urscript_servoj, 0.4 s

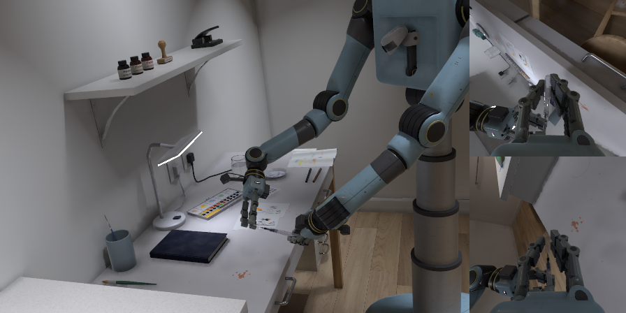R joints 30 -1 46 59 -50 157, 637 -76 138, 51 67 -53, 13 -68 -72, 12. L joints 34 -9 28 -129 63 130, 517 -34 69, 8 -78 -62, 51 56 -65, 8. Torso joints 587. Camera 1112 1073 781, -35 -88 -33, -90 41 -15
servoj([0.5277, -0.0198, 0.8036, 1.0223, -0.8798, 2.7465]) # right
rq_move(226) # right
servoj([0.5993, -0.1505, 0.4845, -2.2509, 1.0949, 2.2760]) # left
rq_move(236) # left
set_torso([0.587])

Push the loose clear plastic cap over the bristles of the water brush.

servoj([0.4732, -0.0310, 0.8648, 1.0062, -0.8779, 2.7570]) # right
rq_move(255) # right
servoj([0.5983, -0.1505, 0.4866, -2.2513, 1.0954, 2.2766]) # left
rq_move(254) # left
